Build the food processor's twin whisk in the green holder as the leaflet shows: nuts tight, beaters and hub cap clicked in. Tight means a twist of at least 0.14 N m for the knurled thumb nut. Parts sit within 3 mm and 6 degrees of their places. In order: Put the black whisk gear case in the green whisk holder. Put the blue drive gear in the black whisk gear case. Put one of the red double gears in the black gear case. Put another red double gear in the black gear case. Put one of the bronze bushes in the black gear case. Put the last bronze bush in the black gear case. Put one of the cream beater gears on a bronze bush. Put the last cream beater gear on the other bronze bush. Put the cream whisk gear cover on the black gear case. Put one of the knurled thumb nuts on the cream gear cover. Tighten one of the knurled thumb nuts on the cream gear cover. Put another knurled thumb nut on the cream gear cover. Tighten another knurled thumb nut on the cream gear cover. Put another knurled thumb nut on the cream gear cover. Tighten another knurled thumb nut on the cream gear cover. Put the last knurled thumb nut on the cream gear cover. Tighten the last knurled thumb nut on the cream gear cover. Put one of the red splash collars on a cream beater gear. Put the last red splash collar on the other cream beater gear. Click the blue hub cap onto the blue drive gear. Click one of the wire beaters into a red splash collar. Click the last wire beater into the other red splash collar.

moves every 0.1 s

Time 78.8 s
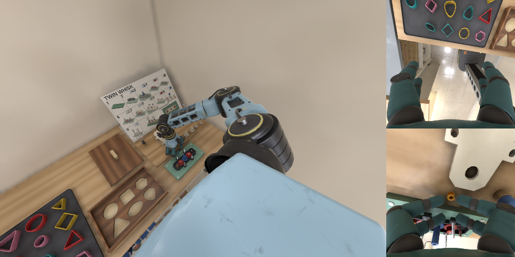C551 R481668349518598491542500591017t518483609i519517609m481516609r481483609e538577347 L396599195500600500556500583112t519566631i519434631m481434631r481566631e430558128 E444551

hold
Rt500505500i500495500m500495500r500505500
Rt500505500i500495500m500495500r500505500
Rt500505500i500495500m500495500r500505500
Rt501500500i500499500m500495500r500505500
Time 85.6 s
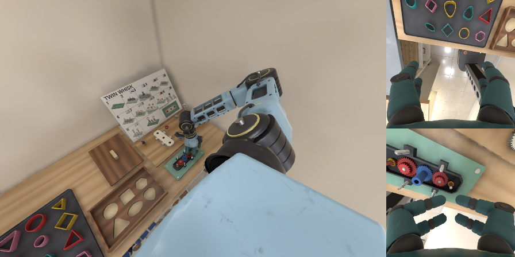C551 R507657344518598493534500594014t519485609i519515610m481515609r481485609e561561346 L396599195500600500556500583112t519566631i519434631m481434631r481566631e430558128 E444551

Rt500488513i500512513m500512514r500488514
Rt500471521i500531522m500531522r500469522
Rt500460518i500543518m500543518r500457518
Rt500463508i500537509m500538509r500462509
Ri500524501r500476501
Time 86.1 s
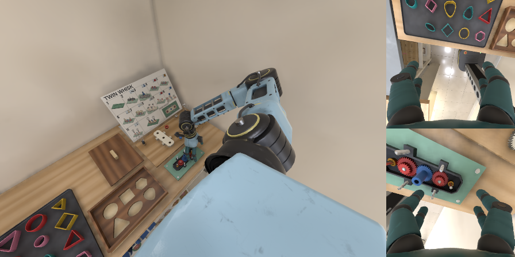C551 R507657344518598493534500594103t519439632i519559632m481559632r481441632e561561346 L396599195500600500556500583112t519566631i519434631m481434631r481566631e430558128 E444551

Rt500490499m500511499r500489499
hold
hold
R501497500t500512500i500488500m500488500r500512500
R501494500
R501490501500501500500t500510500i500489500m500489500r500511500
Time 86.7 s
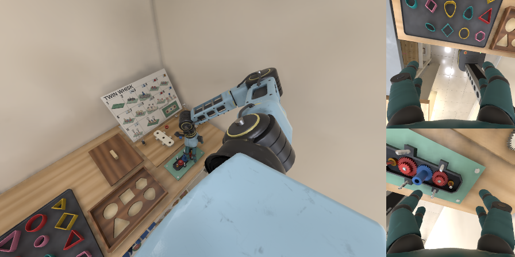C551 R507656344518598493533500594098t519443632i519557632m481557632r481443632e561560346 L396599195500600500556500583112t519566631i519434631m481434631r481566631e430558128 E444551

R500487502t500510499i500490499m500490499r500510499
R498487506499500499500t500510500i500489500m500489500r500511500
R497488511499500498500t500511500i500489500m500489500r500511500
R495492516499500497500t500511500i500488500m500488500r500512500
R494495521499500497500t500511500i500489500m500489500r500511500
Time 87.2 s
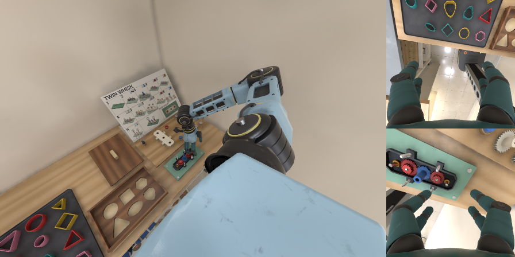C551 R506651347520598492534501594067t519459632i519542631m481542631r481458631e561559346 L396599195500600500556500583112t519566631i519434631m481434631r481566631e430558129 E444551

R493498524499500497500t500511500i500489500m500489500r500511500
R493499526499500497500t500512500i500488500m500488500r500512500
R492499527499500497500t500512500i500488500m500488500r500512500
R492498527499500497500t500506500i500488500m500488500r500512500
R492499527500500496500t500506500i500494500m500494500r500506500
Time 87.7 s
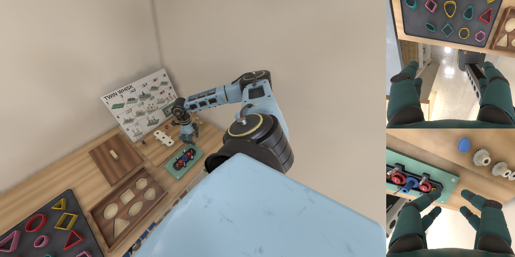C551 R502651359524596490534501594033t519476632i519525632m481525632r481475631e555563348 L396599195500600500556500583112t519566631i519434631m481434631r481566631e430558128 E444551

R492499526500500496500t500503499i500498499m500498499r500502499
R492499525500500497500t500508498i500491497m500491497r500509497
R493499523499500497500t500501500i500499500m500499500r500501500
R494499520t500504499i500493498m500493498r500507498
R495499518500499498500t500498501i500502501m500502501r500498501
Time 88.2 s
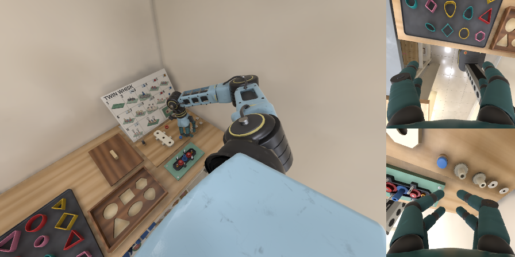C551 R499650369529595488534501594021t519482631i519518630m481518630r481482630e548568349 L396599195500600500556500583112t519566631i519434631m481434631r481566631e430558128 E444551

R496499515
R496499512500500498500
R497500509t500499500
R498500507500500499500
R500500504
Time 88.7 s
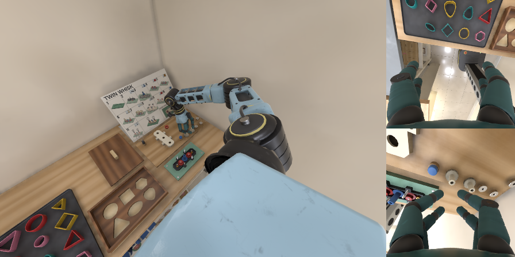C551 R497651375532594487534501594024t519480631i519520631m481520631r481480631e543570349 L396599195500600500556500583112t519566631i519434631m481434631r481566631e430558128 E444551

hold
hold
hold
R500506500
R499512500501500500500
R499517500
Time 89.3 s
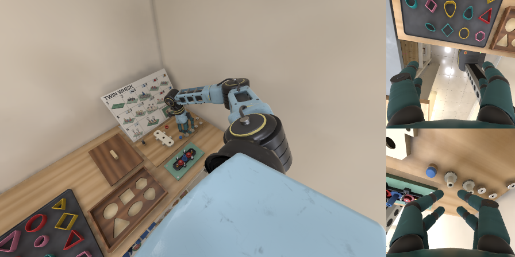C551 R497652376532594488534501594024t519480631i519520631m481520631r481480631e542570349 L396599195500600500556500583112t519566631i519434631m481434631r481566631e430558128 E444551

R500519499
R500517499e492504500
R501513499
hold
hold
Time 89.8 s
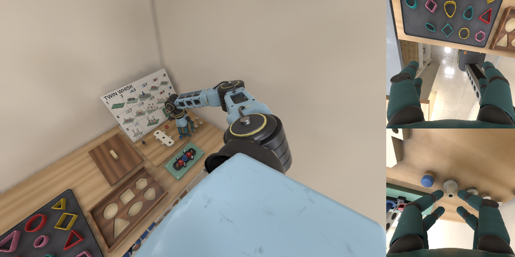C551 R497659376532594488534500594024t519480631i519520631m481520631r481480631e539572349 L396599195500600500556500583112t519566631i519434631m481434631r481566631e430558128 E444551

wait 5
R500499500
hold
hold
hold
Rt500505500i500495500m500495500r500505500
hold
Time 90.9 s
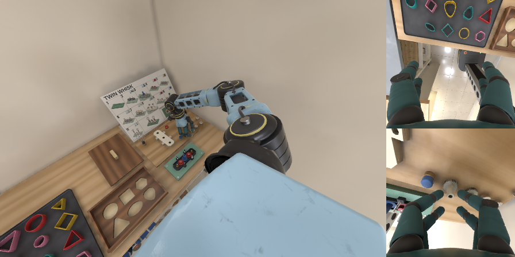C551 R496659376532594489534500594022t519481631i519519631m481519631r481481631e539572349 L396599195500600500556500583112t519566631i519434631m481434631r481566631e430558128 E444551

Rt500505500i500495500m500495500
Rt500505500i500495500m500495500r500505500
Rt500505500i500495500m500495500r500505500
Rt500505500i500495500m500495500
Rt500499500i500500499m500495500r500505500
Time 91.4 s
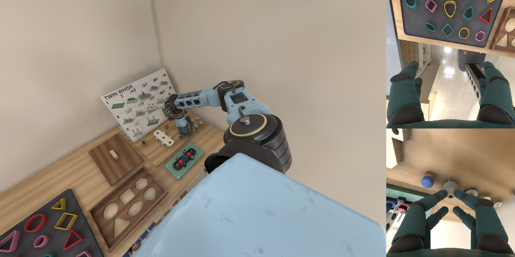C551 R496659376532594489534500594010t519488632i519514632m481511631r481488631e539572349 L396599195500600500556500583112t519566631i519434631m481434631r481566631e430558128 E444551

Rt500499499i500500499m500495500r500505500
Rm500495500r500505500
Rm500496500r500505500
Rt500503499i500496498m500497498r500503498
Rt500507498i500491497m500493496r500507496
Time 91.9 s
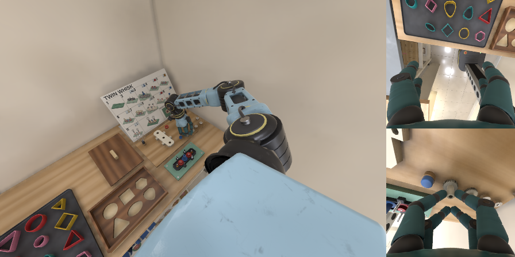C551 R496659376532594489534500594011t519486631i519514631m481507631r481493631e539572349 L396599195500600500556500583112t519566631i519434631m481434631r481566631e430558128 E444551

Rt500508498i500489496m500490495r500510495
Rt500507497i500489496
Rt500507497i500489496m500490495
Ri500488496r500510495
hold
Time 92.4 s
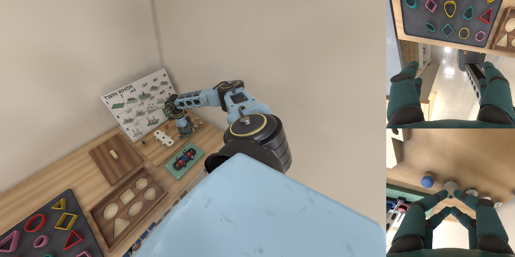C551 R496659376532594489534500594008t519488630i519513631m481506630r481494630e539572349 L396599195500600500556500583112t519566631i519434631m481434631r481566631e430558128 E444551

Ri500488495m500490495
Rt500507497m500489495
Ri500487495
R501499499r500511495
R501493499
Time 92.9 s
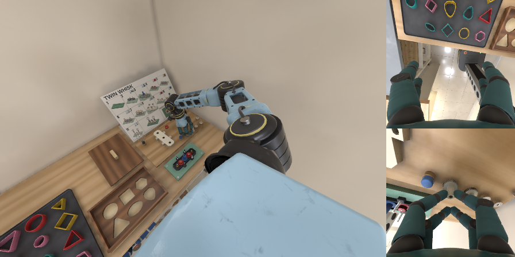C551 R496659376532594489534500594008t519488630i519513631m481505630r481494630e539572349 L396599195500600500556500583112t519566631i519434631m481434631r481566631e430558128 E444551

R502485497
R504476487
R508473473
R513480455
R517489442
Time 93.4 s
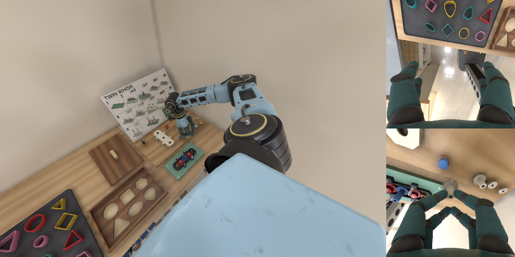C551 R499650366531594490534499594008t519488630i519513631m481505630r481494630e547567349 L396599195500600500556500583112t519566631i519434631m481434631r481566631e430558128 E444551

R518496438499500499500
R516499441
R512502455
R509505469
R505505483
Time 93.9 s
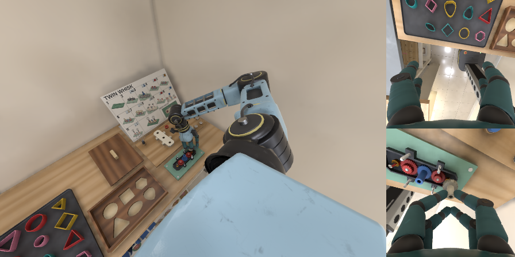C551 R504650346532594489534499594008t519488630i519513631m481505630r481494630e555564348 L396599195500600500556500583112t519566631i519434631m481434631r481566631e430558129 E444551

R503503492499500500500
hold
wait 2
R500500500
R500502500
R500503500
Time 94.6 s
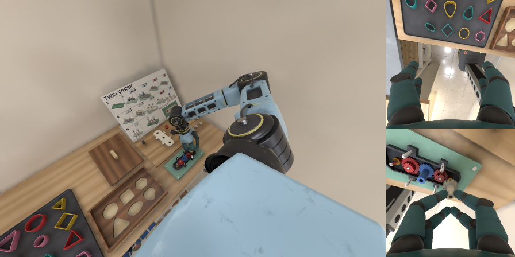C551 R505651345532594489534500594008t519488630i519513631m481505630r481494630e555564348 L396599195500600500556500583112t519566631i519434631m481434631r481566631e430558128 E444551

R500504499
R501504499
R501504499
R501506500
R501507500
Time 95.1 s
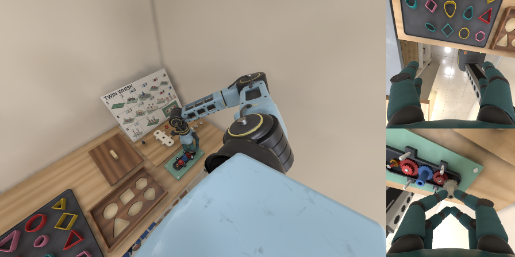C551 R505653345532594489534500594008t519488630i519513631m481505630r481494630e554565348 L396599195500600500556500583112t519566631i519434631m481434631r481566631e430558128 E444551

R501508500
R501506499
R501504499
hold
hold
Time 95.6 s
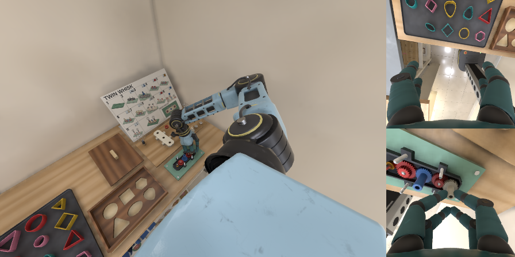C551 R505656345532594489534500594008t519488630i519513631m481505630r481494630e553566348 L396599195500600500556500583112t519566631i519434631m481434631r481566631e430558128 E444551

hold
Rt500506498i500490496m500492496r500508496
Rt500502500i500497499m500497499r500503499
Rt500499500i500501500m500501500r500499500
R500498499t500497500i500503500m500503500r500497500
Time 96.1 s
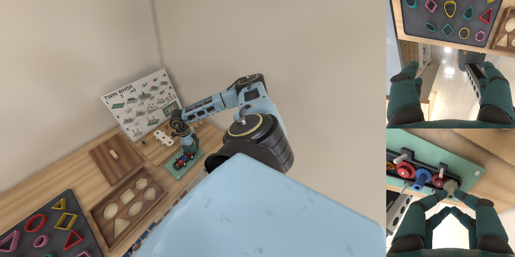C551 R505656345532594489534500594010t519487631i519514631m481506631r481493631e553566348 L396599195500600500556500583112t519566631i519434631m481434631r481566631e430558128 E444551

R500492499t500495500i500505500m500505500r500495500
R501485501500501500500t500492500i500508500m500512500r500489500
R501477510500503500500t500495500i500504500r500490500
R502473522500505500500t500498500r500492500
R502479540500506500500m500504500
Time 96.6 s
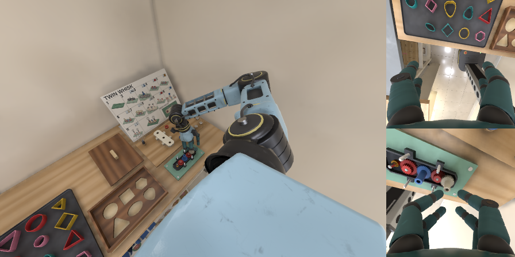C551 R504649348532594488536500593024t519480631i519520631m481518631r481482631e555563348 L396599195500600500556500583112t519566631i519434631m481434631r481566631e430558128 E444551

R503489554500508500500
R502497563500509500500
R502500565500509500500
R502500562500509500500
R502501555501508500500
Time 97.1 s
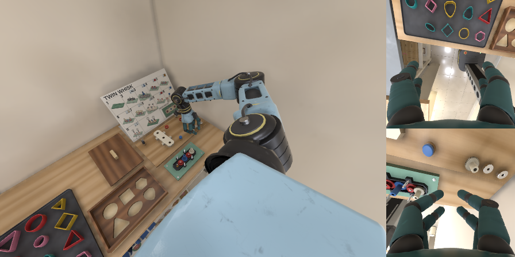C551 R505647373530594482548501588024t519480631i519520631m481520631r481480631e551565349 L396599195500600500556500583112t519566631i519434631m481434631r481566631e430558128 E444551

R502506539
R502512523502503500500
R502511510
hold
R501502500501500500500
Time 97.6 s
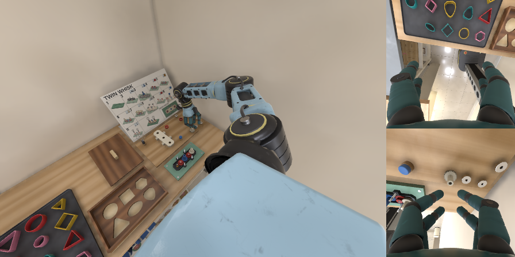C551 R506650384529594481553501585024t519480631i519520631m481520631r481480631e544568349 L396599195500600500556500583112t519566631i519434631m481434631r481566631e430558128 E444551

hold
hold
R500506499
R500512499
R500518499
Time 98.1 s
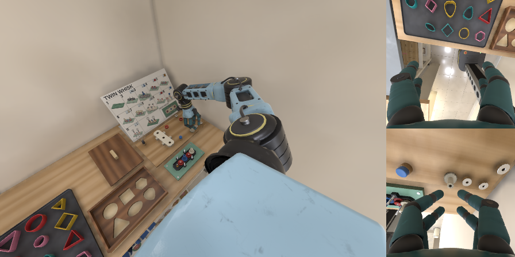C551 R505653384529594482553500585024t519480631i519520631m481520631r481480631e543569349 L396599195500600500556500583112t519566631i519434631m481434631r481566631e430558128 E444551

R500520499
R500517499
R500513499
hold
hold
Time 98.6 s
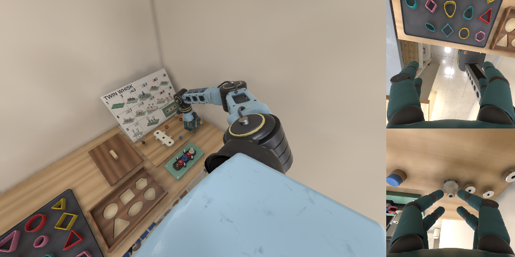C551 R505659384529594482553500585024t519480631i519520631m481520631r481480631e541572349 L396599195500600500556500583112t519566631i519434631m481434631r481566631e430558128 E444551

hold
hold
Rt500505500i500495500m500496500r500504500
hold
Rt500505500i500495500m500496500r500504500
Rt500505500i500495500m500496500r500504500
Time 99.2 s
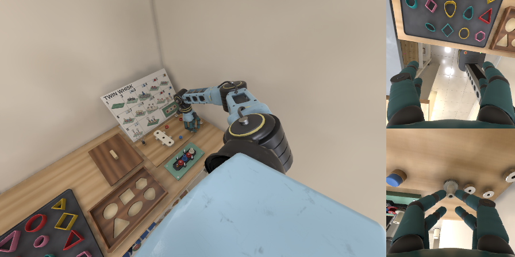C551 R505659384529594482553500585013t519485631i519515631m481516631r481484631e541572349 L396599195500600500556500583112t519566631i519434631m481434631r481566631e430558128 E444551

Rt500505500i500495500m500496500r500504500
Rt500501500i500499500m500496500r500504500
Rt500499500m500496501r500504501
Ri500500499m500496500r500504500
Rm500495500r500504500
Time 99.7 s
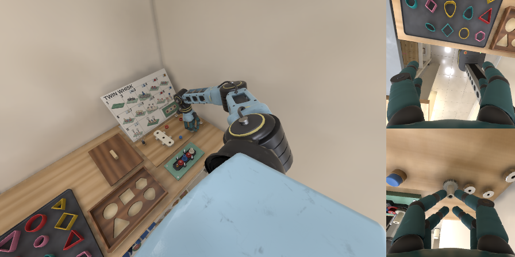C551 R505659384529594482553500585012t519486631i519515631m481510631r481490631e541572349 L396599195500600500556500583112t519566631i519434631m481434631r481566631e430558128 E444551

Rm500495500r500505500
Rm500495500r500505500
Rt500502500m500499500r500501500
Rt500505498i500494498m500495497r500505497
Rt500509497i500489496m500490495r500510495
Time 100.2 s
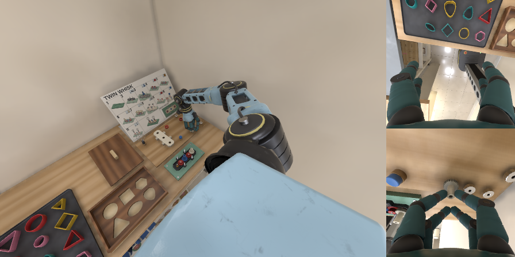C551 R505659384529594482553500585010t519488631i519514631m481506631r481493631e541572349 L396599195500600500556500583112t519566631i519434631m481434631r481566631e430558128 E444551

Rt500509497i500486495m500487494r500512494
Rt500508497m500488494
hold
hold
R501492499
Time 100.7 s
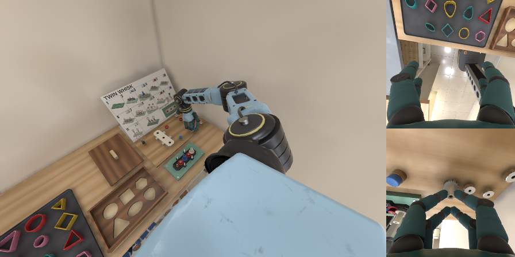C551 R505659384529594482553500585008t519489631i519513631m481505630r481494630e541572349 L396599195500600500556500583112t519566631i519434631m481434631r481566631e430558128 E444551

R500483498
R498470492500501500500
R495462482500502500500
R490466464500503500500
R485476447500505500500
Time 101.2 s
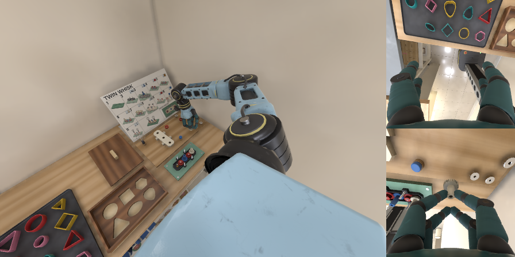C551 R503648379528594482554500584008t518489631i519513631m481505630r481494630e547567349 L396599195500600500556500583112t519566631i519434631m481434631r481566631e430558128 E444551

R481488435499505500500
R479495431499506500500
R479499430499506500500e499500500
R479500429499506500500
R479500429498506500500
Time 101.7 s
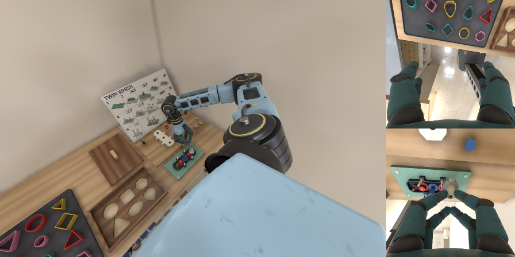C551 R493645347527594481561499579008t518489631i519513631m481505630r481494630e550565349 L396599195500600500556500583112t519566631i519434631m481434631r481566631e430558128 E444551

R479500430498506500500
R481504435499506500500
R483509443499505500500
R489516461
R494519479
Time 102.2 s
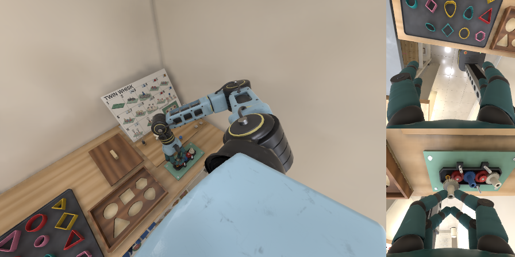C551 R486648324526594478567499575008t518489631i519513631m481505630r481494630e544572349 L396599195500600500556500583112t519566631i519434631m481434631r481566631e430558129 E444551

R499515492
hold
hold
hold
hold
R500500501500501501500
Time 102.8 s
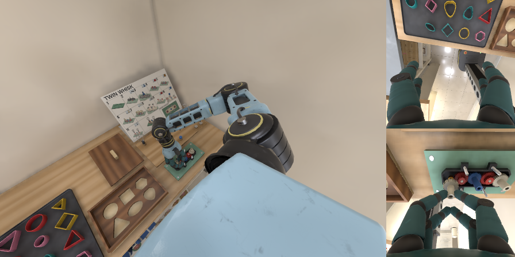C551 R486651323525594477567500574008t518489631i519513631m481505630r481494630e543574348 L396599195500600500556500583112t519566631i519434631m481434631r481566631e430558128 E444551

R500501501
R500503501
R500504500500501500500
R501504500
R501504500
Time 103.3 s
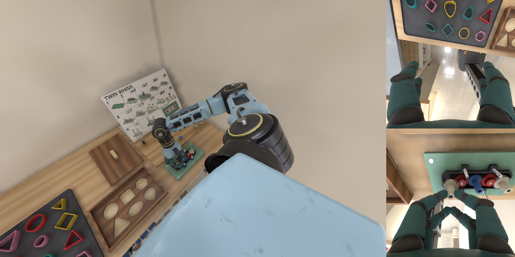C551 R485653323525594477568500573008t518489631i519513631m481505630r481494630e542574348 L396599195500600500556500583112t519566631i519434631m481434631r481566631e430558128 E444551

R501506500
R501508500
R501508500
R501506500
hold
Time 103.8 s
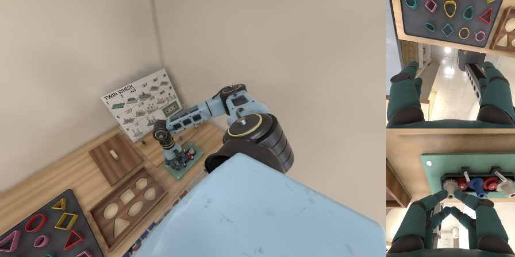C551 R486656323525594477568500573008t518489631i519513631m481505630r481494630e542575348 L396599195500600500556500583112t519566631i519434631m481434631r481566631e430558128 E444551

hold
R501500499
hold
hold
R501500500t500505498i500490496m500491496r500509496
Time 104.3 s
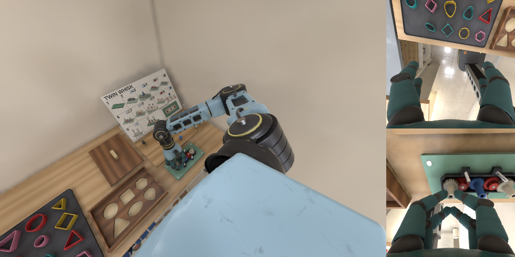C551 R486656323525594477568500573008t518489631i519513631m481505630r481494630e542575348 L396599195500600500556500583112t519566631i519434631m481434631r481566631e430558128 E444551

Rt500502499i500497499m500497499r500503499
Rt500499500i500501500m500501500r500499500
R501498500t500497500i500503500m500503500r500497500
R501491500t500495500i500505500m500505500r500495500
R499484502t500483500i500517500m500520500r500481500
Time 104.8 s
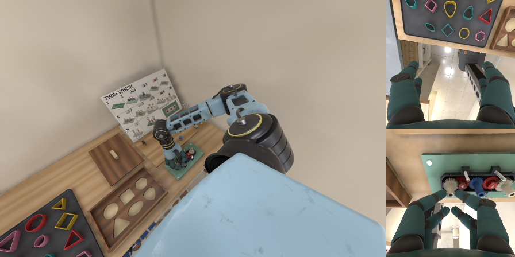C551 R486655323525594477568500573018t518483631i519517631m481510631r481489631e542575348 L396599195500600500556500583112t519566631i519434631m481434631r481566631e430558128 E444551

R491481515502499502500t500477500i500524500m500528500r500473500
R482484530504499504500t500483500i500517500r500477500
R473490546506499507500
R466496555507499508500m500506500
R464499560508498509500r500497500
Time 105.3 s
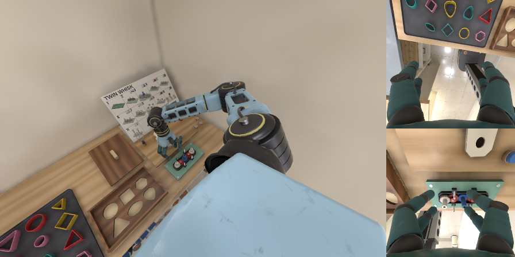C551 R475650339518597483567501574057t518463631i519537631m481536631r481464631e540573349 L396599195500600500556500583112t519566631i519434631m481434631r481566631e430558128 E444551

R462501562509498509500e475499502
R462501562509498510500e474500501
R463501562509498510500
R465501559509498510500
R468503554509499509500
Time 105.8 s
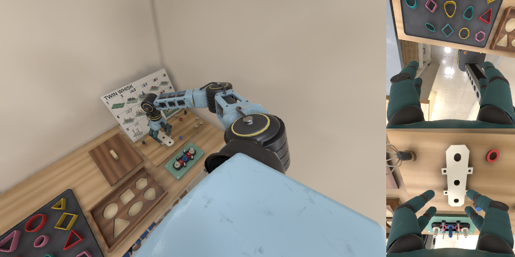C551 R459650366505600495565501576057t518463631i519537631m481537631r481463631e528574349 L396599195500600500556500583112t519566631i519434631m481434631r481566631e431558128 E444551

R477510539507499507500
R486515523
R495514510
hold
R501502500502500501500
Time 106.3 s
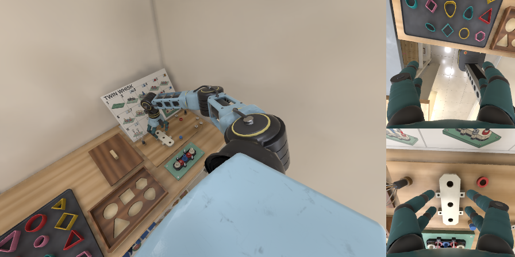C551 R454655375500600499564501577057t518463631i519537631m481537631r481463631e521576347 L396599195500600500556500583112t519566631i519434631m481434631r481566631e431558128 E444551

hold
hold
hold
R500506500
R500512499
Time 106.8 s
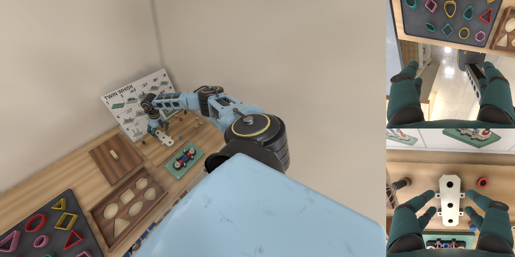C551 R453656375500600500564500577057t518463631i519537631m481537631r481463631e521576347 L396599195500600500556500583112t519566631i519434631m481434631r481566631e431558128 E444551

R500519499
R501521499500499500500
R501518499
R501513499
R501507499
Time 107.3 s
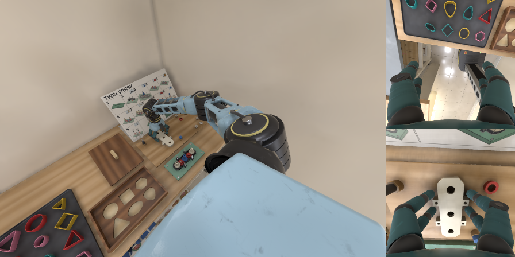C551 R453663374500600500564500577057t518463631i519537631m481537631r481463631e518579345 L396599195500600500556500583112t519566631i519434631m481434631r481566631e431558128 E444551

hold
R501501499
hold
hold
Rt500505500i500495500m500495500r500505500
R501499500
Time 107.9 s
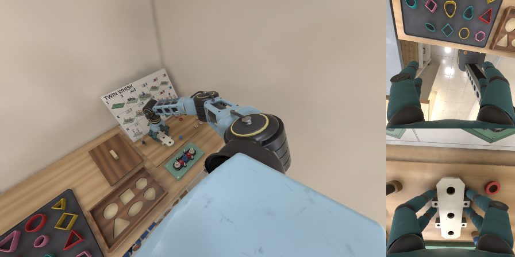C551 R453664374500600500564500577053t518466631i519535631m481535631r481465631e518580344 L396599195500600500556500583112t519566631i519434631m481434631r481566631e431558128 E444551

Rt500505500i500495500m500495500r500505500
Rt500505500i500495500m500495500r500505500
Rt500505500i500495500m500495500r500505500
Rt500505500i500495500m500495500r500505500
Rt500501500i500499500m500499500r500501500
Rt500507498i500489498m500489497r500510498
Rt500514496i500479494m500479494r500520494
Rt500518494i500472490m500472490r500527490
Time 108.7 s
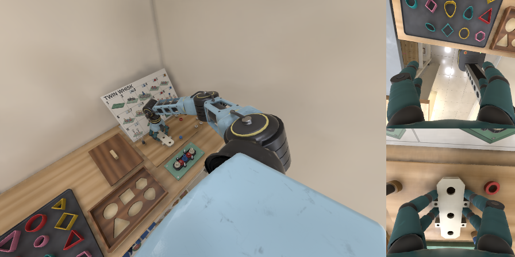C551 R453664374500600500564500577041t518472631i519529631m481529631r481472631e518580344 L396599195500600500556500583112t519566631i519434631m481434631r481566631e431558128 E444551

Rr500526491
Ri500473491
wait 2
R501492499
R501484499
R503475498500502500500
